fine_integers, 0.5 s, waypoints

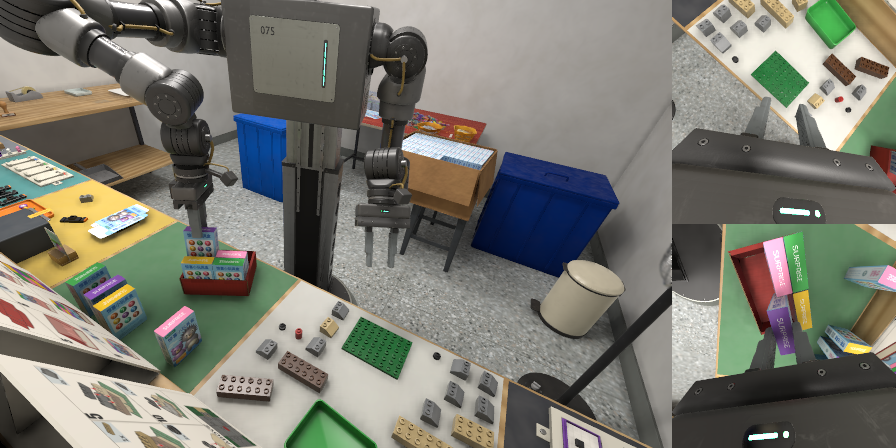R 427 -128 155, 13 3 -99, 96 23 13, 24. L 423 286 159, 57 13 -81, 23 -97 1, 36. Base. Camera 935 256 592, -81 -11 -57, -20 98 8
42749,-12833,15524,18886,23986,1593,2387,42261,28641,15856,-29049,-3478,-9421,3631,0,0,0

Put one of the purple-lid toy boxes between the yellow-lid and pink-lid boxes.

42903,-12880,10215,18874,23926,1788,2137,42268,28644,15859,-29047,-3476,-9425,3631,0,1,1
